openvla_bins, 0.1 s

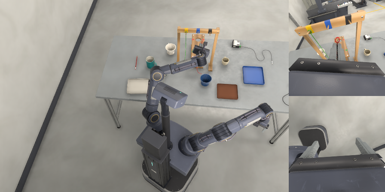R 742 204 1635, 10 53 84, 80 46 -39, 110. L 421 -379 1804, 18 -61 77, 95 32 4, 2. Base. Camera 1802, -10 -53 -84

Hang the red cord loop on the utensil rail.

128 128 128 128 128 128 255 134 126 127 135 129 127 0 128 128 128
